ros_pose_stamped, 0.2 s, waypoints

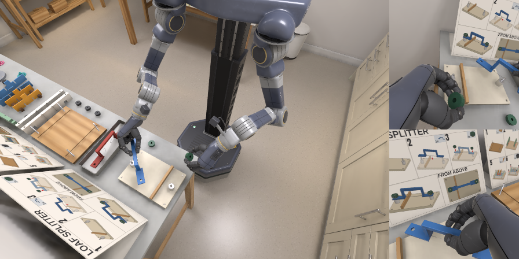R 569 -92 139, 42 43 -80, 74 -68 2, 9, tips 15 33 124, 24 57 125, 6 57 126, -10 43 56, -22 42 51. L 478 112 142, 3 -74 -67, -97 -19 17, 22, tips 15 -29 124, 23 -65 125, 5 -66 125, -10 -43 56, -22 -42 51. Base. Camera 763 292 847, -48 -27 -84, -50 87 1
right_pose: {position: {x: 0.5693, y: -0.0917, z: 0.1392}, orientation: {x: -0.866, y: -0.384, z: -0.296, w: 0.120}}
right_gripper: {position: 0.0087}
right_thumb: {thumb_x: 0.0152, thumb_y: 0.0331, thumb_z: 0.1243}
right_index: {index_x: 0.0242, index_y: 0.0569, index_z: 0.1254}
right_middle: {middle_x: 0.0059, middle_y: 0.0567, middle_z: 0.1257}
right_ring: {ring_x: -0.0104, ring_y: 0.0430, ring_z: 0.0558}
right_little: {little_x: -0.0219, little_y: 0.0416, little_z: 0.0512}
left_pose: {position: {x: 0.4784, y: 0.1123, z: 0.1421}, orientation: {x: 0.726, y: -0.555, z: 0.257, w: 0.313}}
left_gripper: {position: 0.0221}
left_thumb: {thumb_x: 0.0147, thumb_y: -0.0287, thumb_z: 0.1238}
left_index: {index_x: 0.0232, index_y: -0.0652, index_z: 0.1248}
left_middle: {middle_x: 0.0053, middle_y: -0.0664, middle_z: 0.1247}
left_ring: {ring_x: -0.0104, ring_y: -0.0433, ring_z: 0.0560}
left_little: {little_x: -0.0222, little_y: -0.0416, little_z: 0.0505}
base: {forward: 0.0000, left: 0.0000, turn_left: 0.000}

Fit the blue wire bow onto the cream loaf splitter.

right_pose: {position: {x: 0.5734, y: -0.0758, z: 0.1385}, orientation: {x: -0.834, y: -0.450, z: -0.285, w: 0.143}}
right_gripper: {position: 0.0000}
right_thumb: {thumb_x: 0.0163, thumb_y: 0.0511, thumb_z: 0.1180}
right_index: {index_x: 0.0223, index_y: 0.0482, index_z: 0.1223}
right_middle: {middle_x: 0.0051, middle_y: 0.0468, middle_z: 0.1213}
right_ring: {ring_x: -0.0107, ring_y: 0.0434, ring_z: 0.0555}
right_little: {little_x: -0.0212, little_y: 0.0408, little_z: 0.0520}
left_pose: {position: {x: 0.4784, y: 0.1124, z: 0.1421}, orientation: {x: 0.726, y: -0.555, z: 0.257, w: 0.313}}
left_gripper: {position: 0.0073}
left_thumb: {thumb_x: 0.0162, thumb_y: -0.0537, thumb_z: 0.1148}
left_index: {index_x: 0.0215, index_y: -0.0522, index_z: 0.1207}
left_middle: {middle_x: 0.0053, middle_y: -0.0535, middle_z: 0.1196}
left_ring: {ring_x: -0.0107, ring_y: -0.0428, ring_z: 0.0558}
left_little: {little_x: -0.0219, little_y: -0.0416, little_z: 0.0504}
base: {forward: 0.0001, left: 0.0001, turn_left: 0.000}
